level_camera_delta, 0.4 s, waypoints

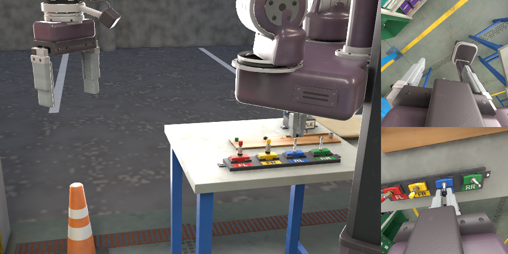R 333 470 1314, 1 100 1, 97 -1 25, 14. L -208 205 767, 0 100 0, 53 0 85, 94. Base. Camera 562, 0 33 94, 100 -1 0

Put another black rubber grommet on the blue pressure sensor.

R501526500500500501498 L500500500 B500500500
